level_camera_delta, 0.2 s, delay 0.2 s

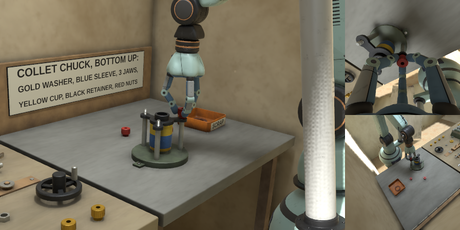R 45 308 1074, 0 100 -1, 97 0 -23, 19, tips 0 -17 146, 15 9 146, -15 9 146. Base. Camera 434, 2 29 96, 100 -6 0

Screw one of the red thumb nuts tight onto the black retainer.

R500499500501484501502t500498500i502502500m498502500 B500500500
